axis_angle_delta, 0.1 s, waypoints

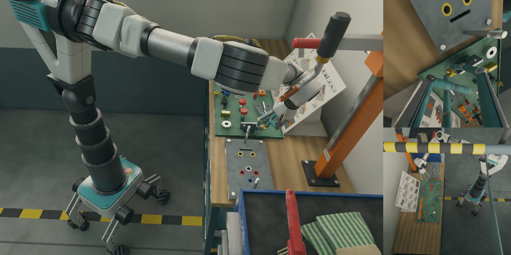R 371 -642 824, 16 29 -94, 44 84 33, 45, tips 0 54 154, 15 6 199, -15 7 200. Base. Camera -412 -741 1583, 60 35 -72, 52 -86 2

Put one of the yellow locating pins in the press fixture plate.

position: -2.6 -0.1 6.1; rotation: -0.85 -0.02 0.53 17.4; gripper: 3.0; thumb: 0.0 -0.1 0.1; index: -0.7 -0.1 -0.2; middle: 0.9 -0.1 -0.2
base: 0.0 0.0 0.0
